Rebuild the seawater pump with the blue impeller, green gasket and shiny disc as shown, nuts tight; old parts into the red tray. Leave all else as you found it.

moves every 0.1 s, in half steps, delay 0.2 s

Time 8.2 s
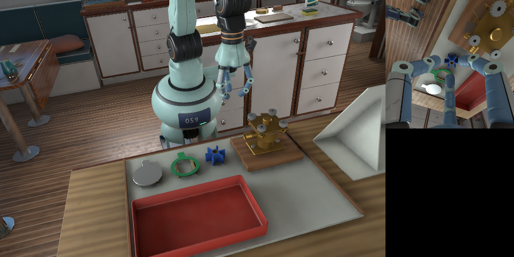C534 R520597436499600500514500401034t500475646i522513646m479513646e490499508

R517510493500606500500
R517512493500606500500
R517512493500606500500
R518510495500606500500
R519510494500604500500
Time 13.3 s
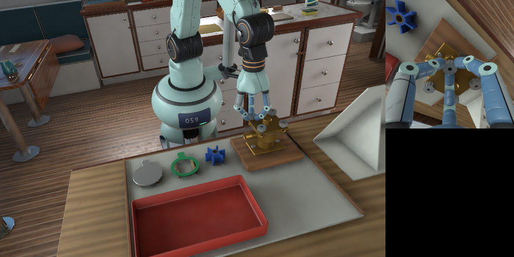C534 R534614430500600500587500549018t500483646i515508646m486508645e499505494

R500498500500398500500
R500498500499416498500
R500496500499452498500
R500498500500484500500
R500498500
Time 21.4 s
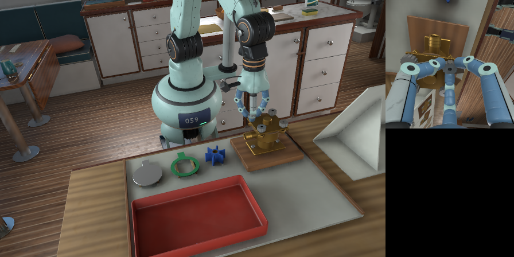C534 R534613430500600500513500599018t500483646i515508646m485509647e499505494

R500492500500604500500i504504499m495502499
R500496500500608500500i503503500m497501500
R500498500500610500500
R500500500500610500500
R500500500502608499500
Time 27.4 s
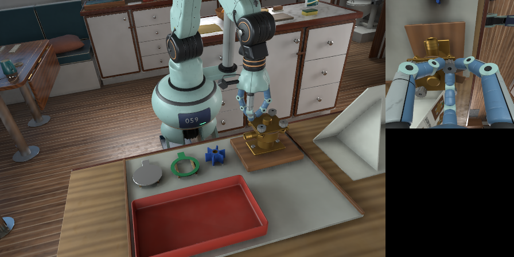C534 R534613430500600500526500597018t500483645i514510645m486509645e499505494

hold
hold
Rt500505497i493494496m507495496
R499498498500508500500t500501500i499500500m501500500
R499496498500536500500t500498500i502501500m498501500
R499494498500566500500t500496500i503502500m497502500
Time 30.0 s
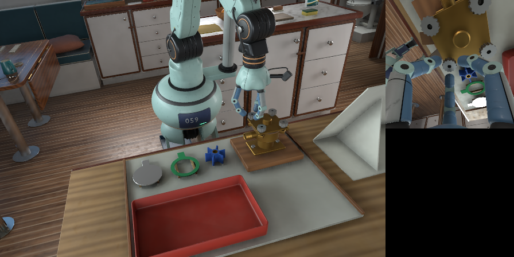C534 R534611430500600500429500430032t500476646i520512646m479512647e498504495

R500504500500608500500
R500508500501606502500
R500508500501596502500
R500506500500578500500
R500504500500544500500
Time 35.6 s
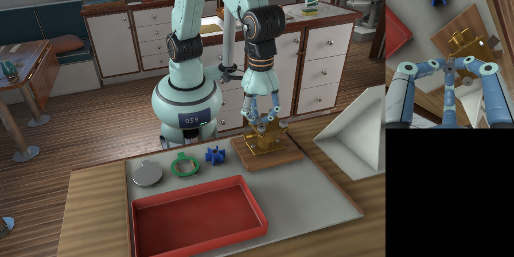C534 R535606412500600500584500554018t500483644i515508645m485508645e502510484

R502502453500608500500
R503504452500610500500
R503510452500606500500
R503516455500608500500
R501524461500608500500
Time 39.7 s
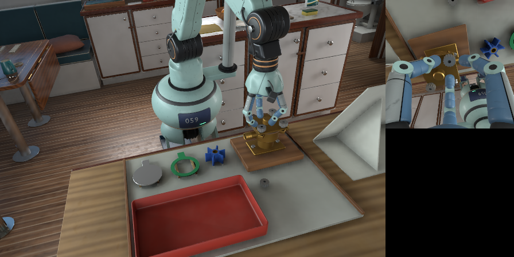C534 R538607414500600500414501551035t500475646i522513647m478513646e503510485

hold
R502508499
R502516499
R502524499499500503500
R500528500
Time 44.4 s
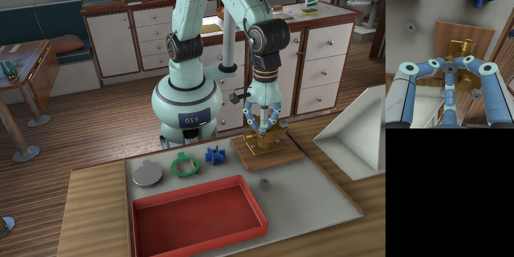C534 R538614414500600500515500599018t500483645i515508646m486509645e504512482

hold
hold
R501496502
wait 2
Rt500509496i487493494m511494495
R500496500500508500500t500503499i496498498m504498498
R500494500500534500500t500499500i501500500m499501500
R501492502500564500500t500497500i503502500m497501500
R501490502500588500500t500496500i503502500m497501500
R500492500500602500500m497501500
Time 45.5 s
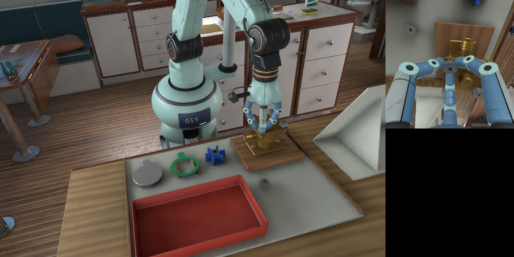C534 R538613414500600500526500597020t500482646i517508646m485510646e504512482

R500496500500608500500i502502500
R500498500500610500500t500498500m497501500
R500498500501608502500m498501500
R500500500501610502500i501501500
R502500499500610500500t500499501m499501501
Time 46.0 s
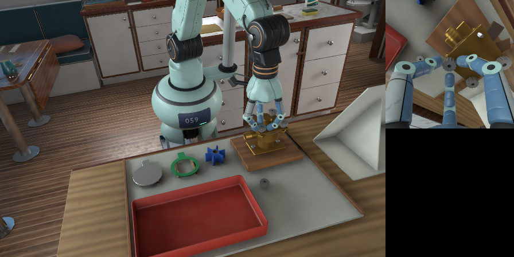C534 R538612414500600500593500537028t500478646i520511646m481511646e504511483

R500500500500610500500
R500500500500608500500
R500500500500608500500
R500500500500612500500
R500500500500610500500
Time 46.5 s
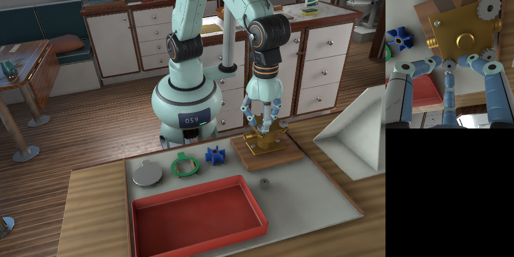C534 R538612414500600500580500440032t500476647i521512646m479512647e504511483

R500500500500608500500
R500500500500610500500
R500500500500608500500
R500500500500610500500
R500500500500608500500
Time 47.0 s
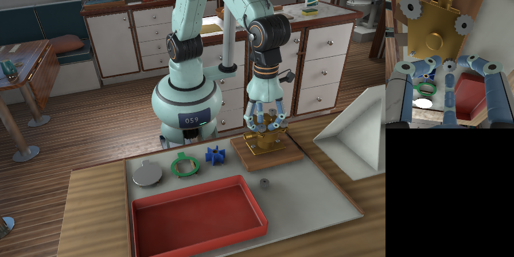C534 R538612414499600500490500400032t500476647i521512646m479512647e504511483

R500500500500608500500
R500500500500610500500
R500502500500610500500
R500506500500608500500
R500508500500608500500
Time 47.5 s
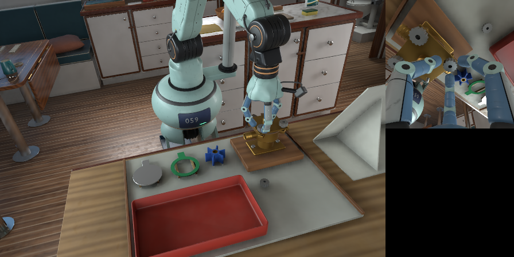C534 R538612414500600500410500457032t500476647i521512646m479512647e504511483

R500506500500596500500
R500506500500576500500
R500504500500546500500
R500502500500516500500
hold
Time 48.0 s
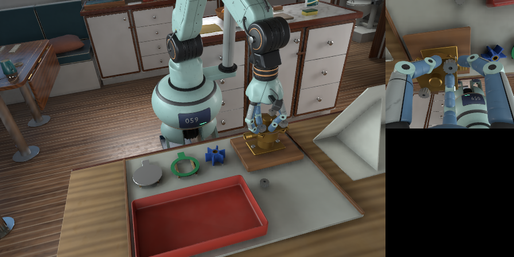C534 R538613414500600500411500545032t500476647i521512646m479512647e504512483

hold
hold
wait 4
R500502500t500506500i491495501m509495500
R500502500500498500500
R500500500500496500500t500506500i494497500m505497500
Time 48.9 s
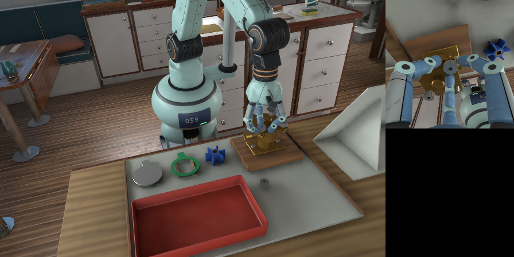C534 R538613414500600500414500551032t500476647i521512646m479512647e504512483

R500500500500494500500t500506500i500500499m501499499
R500500500500488500500t500503499i493496497m507496497
R500500500500478500500t500508496i486492493m514492493
R500500500500454500500t500512493i479488489m520489489
R500500500500430500500t500513493i479487488m521489488
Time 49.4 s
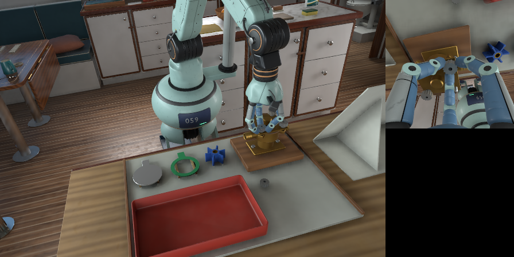C534 R538614414500600500411500545020t500483647i516510648m484509647e504512483

R500500500500408500500t500513493i480488488m521490488
R500500500500392500500
R501498502500382500500m521491488
R500498500500384500500
R500500500500382500500
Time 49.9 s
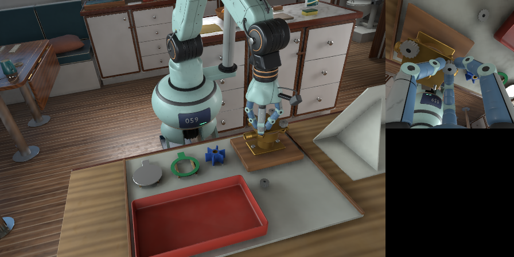C534 R538614414500600500405500468018t500484646i514509647m484507647e504512482

R500498500500382500500
R500498500500384500500
R500498500500382500500
R500498500502384499500
R500498500502382499500
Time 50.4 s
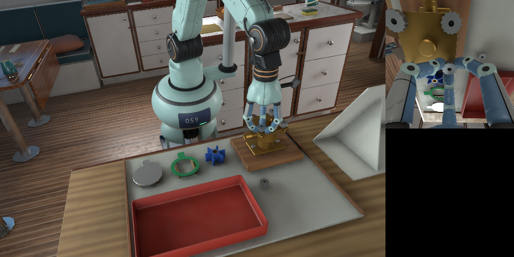C534 R538614414499600500486500401018t500483646i514508647m485507647e504512483

R500498500499382498500
R500498500499384498500
R500498500500384500500i481488489m521492489
R500498500500384500500
R500498500500384500500
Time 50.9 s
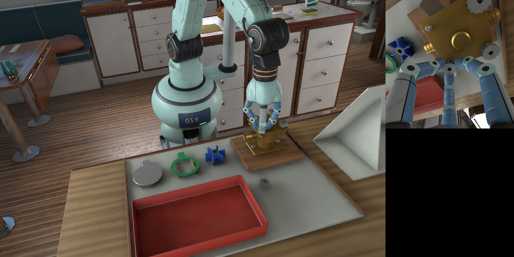C534 R538614414500600500582500443018t500483646i515508647m485507647e504512483

R500498500500384500500
R502498499500384500500
R502498499500382500500
R500498500500384500500
R500498500499386498500
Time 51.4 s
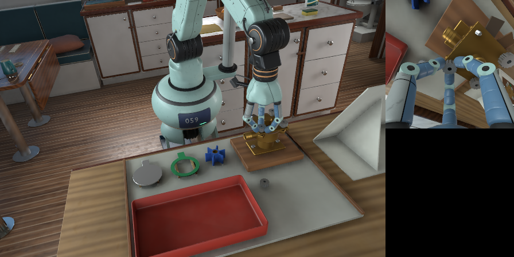C534 R538613414500600500589500546018t500483646i515508647m486508647e504512482

R500498500499398498500
R500498500498418501500
R502500499498452501500
R502500499500482500500
hold
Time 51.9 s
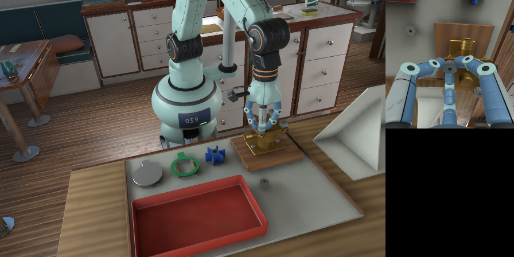C534 R538613414499600500518500598018t500483646i516508647m486508647e504512483

Ri479490488
Rt500510495i484492491m515493492
R500498500t500503499i494497498m505497498
R500498500500508500500t500499500i501500500m499500500
R500496500500536500500t500497500i503501500m497502500
R500494500500564500500t500495500i504502500m496503500
R500492500500588500500t500492500i506504499m494504499
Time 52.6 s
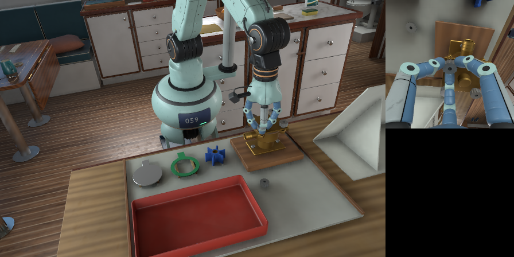C534 R538613414499600500517500598020t500482647i516508648m485509648e504512483

R500494500500602500500t500496500i504503499m495503499
R500496500500608500500i502502499m497501499
R500498500500608500500m499500500
R500498500500608500500i499501500
R500500500500608500500
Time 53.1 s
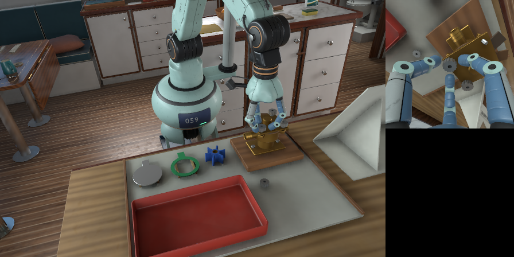C534 R538612414500600500584500555033t500476646i522512647m479513646e504511483

R500500500501608502500
R500500500501610502500
R502500499500608500500
R500500500500610500500
R500500500500610500500
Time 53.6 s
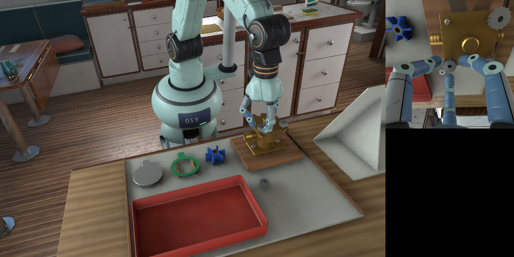C534 R538612414499600500591501458033t500476646i521513647m478512647e504511483

R500500500500610500500
R500500500500608500500
R500500500500608500500
R500500500500610500500
R500500500500608500500
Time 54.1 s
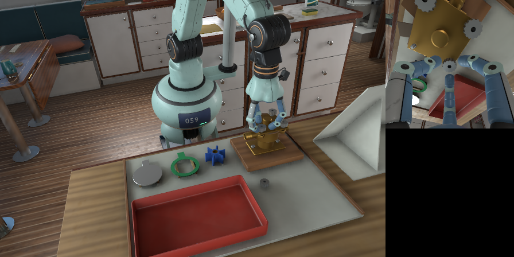C534 R538612414499600500511500401033t500476646i521513647m478512647e504511483

R500500500500610500500
R500500500500608500500
R500500500500610500500
R500502500500610500500
R500506500500610500500
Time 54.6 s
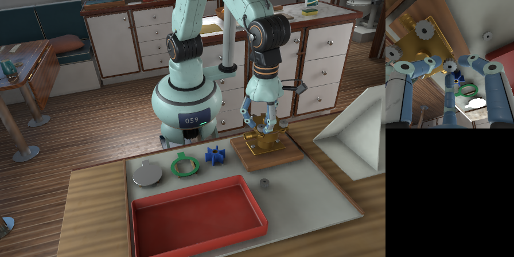C534 R538612414500600500427500432033t500476646i521513647m478512647e504511483

R500508500500606500500
R500506500500594500500
R500506500501578502500
R500504500501546502500
R500502500500516500500
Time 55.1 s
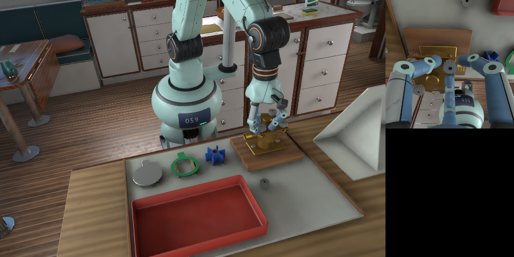C534 R538613414500600500406500533033t500476646i521513647m478512647e504512483

hold
hold
Rt500511500i490494500m510494500
R500500500500498500500t500503499i495497498m505497498
R500500500500496500500t500503500i496497500m504498500
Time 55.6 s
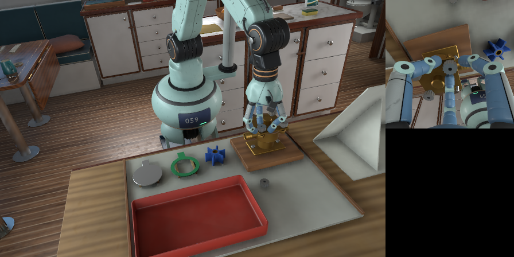C534 R538613414500600500414500551033t500476646i521513647m479512647e504512482

R500500500500494500500t500501499i498498499m502499499
R500500500500488500500t500508498i491495497m509495497
R500500500500478500500t500513495i485491492m515491492
R500500500500456500500t500514494i482489490m518490490
R500500500500430500500m518491490
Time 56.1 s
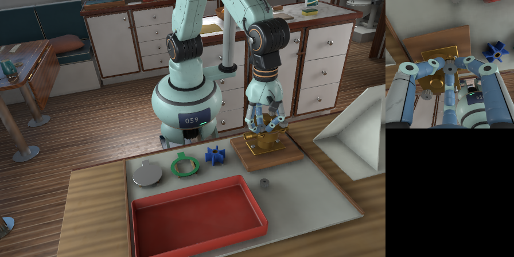C534 R538613414500600500411500545019t500483646i515509647m484508646e504512482

R500498500500404500500i483489490m518492490
R500498500500390500500
R500498500499384498500m518493490
R500498500499382498500
R500498500500384500500
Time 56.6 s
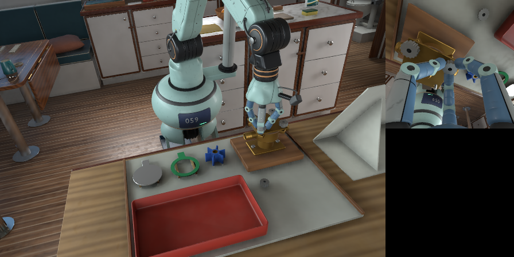C534 R538613414499600500405500467018t500484646i514509646m484507646e504512482

R500498500500382500500
R499498498500382500500
R499498498500382500500i484488490m519494490
R502498499500384500500
R502498499499384498500
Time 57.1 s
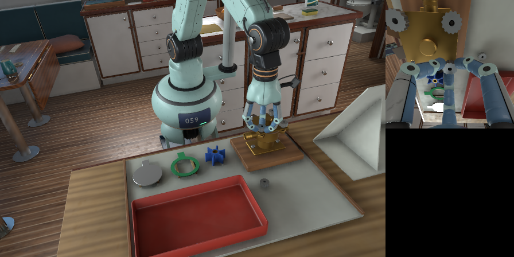C534 R538613414500600500475500403018t500484646i514509646m484507646e504512483

R502498499499382498500
R502498499500384500500
R502498499500384500500
R502498499500382500500
R502498499500382500500
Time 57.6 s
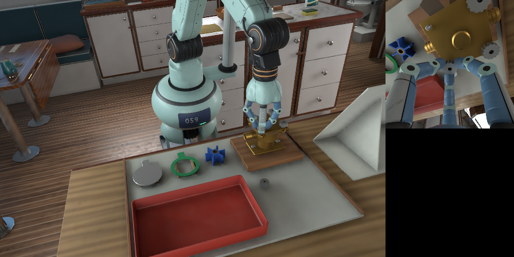C534 R538613414500600500574500433018t500483646i515508646m485508646e504512483

R503498501500384500500
R503498501499382498500
R501498502499384498500
R501498502500384500500m517494491
R501498502500384500500
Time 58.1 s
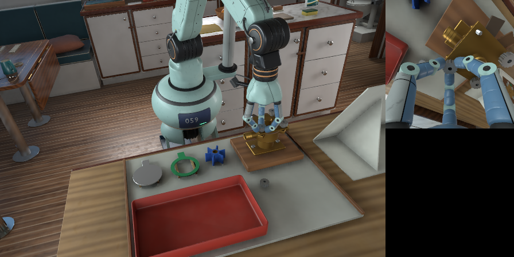C534 R538613414500600500593500536017t500483646i515508646m486508646e504512483

R500498500500398500500
R500498500500416500500
R500498500500452500500
R500498500499482498500
hold
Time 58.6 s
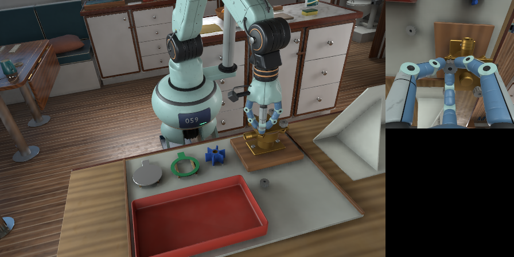C534 R538613414499600500518500598017t500484646i515508646m486508646e504512482

hold
hold
Rt500513493i482490489m517494491
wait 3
R501496502500502500500t500506497i491495495m509497496
R501496502500508500500t500499500i500499500m500499500
R498494501500534500500t500498500i502501500m498501500
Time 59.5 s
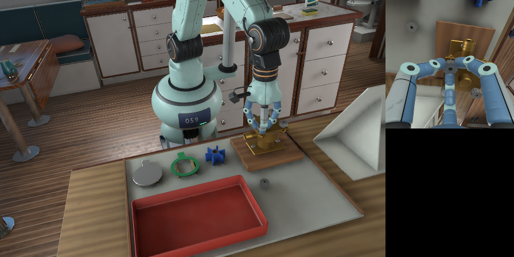C534 R538613414500600500516500599017t500484646i515509647m486509646e504512483

R498492501500564500500t500496500i503502500m496502500
R500492500500588500500t500495500i504504500m495503500
R500492500501600502500t500495500i504503500m495503500
R500494500501608502500m497502500
R500498500500610500500
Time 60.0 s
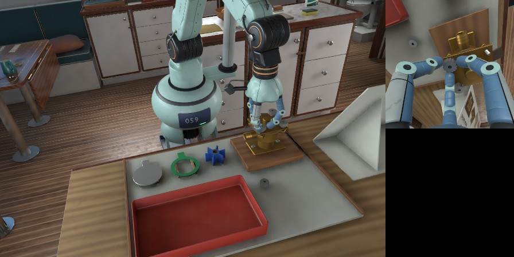C534 R538612414500600500563500578028t500478646i519511647m481511646e504511483

R500500500500610500500
R500500500500610500500
R502500499500612500500
R500500500500610500500
R500500500500610500500
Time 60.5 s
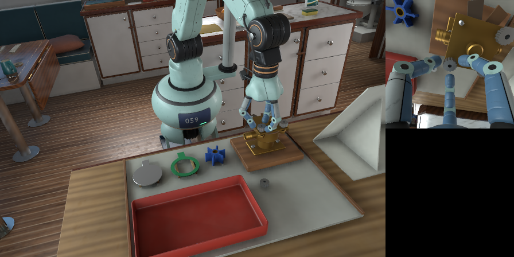C534 R538611414499600500599500487033t500476646i521512647m479512646e504511483

R500500500500608500500
R500500500500608500500
R500500500500608500500
R500500500500608500500
R500500500500610500500
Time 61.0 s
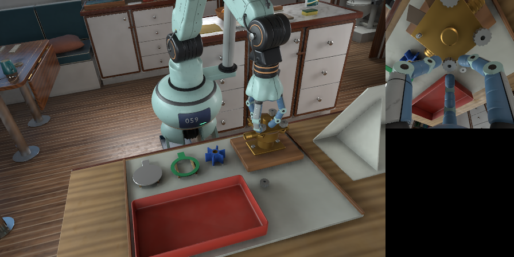C534 R538611414499600500540500408033t500476646i521512647m479512646e504511483

R500500500500610500500
R500500500500610500500
R500500500500610500500
R500500500500608500500
R500500500500608500500
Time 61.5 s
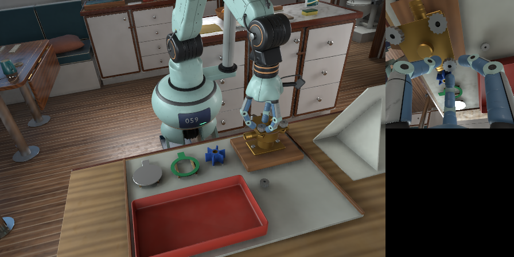C534 R538611414499600500442500419033t500476646i521512647m479512646e504511483

R500502500500610500500
R500506500500610500500
R500508500500608500500
R500506500500594500500
R500506500500576500500
